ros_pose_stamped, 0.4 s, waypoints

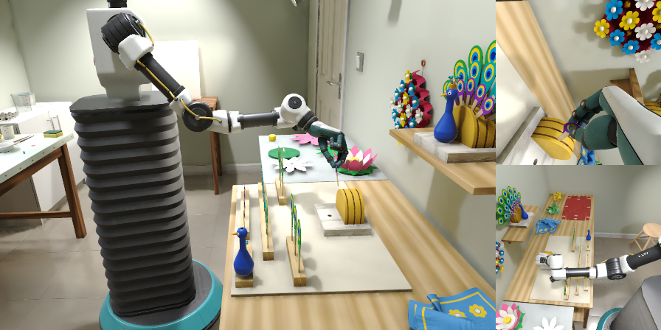R 607 -443 938, -4 -59 -81, 98 -17 7, 0, tips 16 42 124, 24 54 125, 7 52 125, -10 43 56, -22 42 51. Base. Camera 128 -1397 1332, 19 92 -35, 97 -22 -4
pose: {position: {x: 0.6066, y: -0.4425, z: 0.9380}, orientation: {x: 0.735, y: 0.603, z: -0.213, w: 0.225}}
gripper: {position: 0.0000}
thumb: {thumb_x: 0.0157, thumb_y: 0.0420, thumb_z: 0.1243}
index: {index_x: 0.0238, index_y: 0.0537, index_z: 0.1248}
middle: {middle_x: 0.0072, middle_y: 0.0524, middle_z: 0.1255}
ring: {ring_x: -0.0105, ring_y: 0.0431, ring_z: 0.0557}
little: {little_x: -0.0220, little_y: 0.0416, little_z: 0.0508}
base: {forward: 0.0000, left: 0.0000, turn_left: 0.000}

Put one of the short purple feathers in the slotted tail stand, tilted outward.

pose: {position: {x: 0.6074, y: -0.4462, z: 0.9369}, orientation: {x: 0.719, y: 0.619, z: -0.217, w: 0.230}}
gripper: {position: 0.0006}
thumb: {thumb_x: 0.0173, thumb_y: 0.0595, thumb_z: 0.1175}
index: {index_x: 0.0218, index_y: 0.0475, index_z: 0.1227}
middle: {middle_x: 0.0057, middle_y: 0.0444, middle_z: 0.1215}
ring: {ring_x: -0.0107, ring_y: 0.0434, ring_z: 0.0555}
little: {little_x: -0.0214, little_y: 0.0411, little_z: 0.0516}
base: {forward: -0.0001, left: -0.0001, turn_left: 0.000}
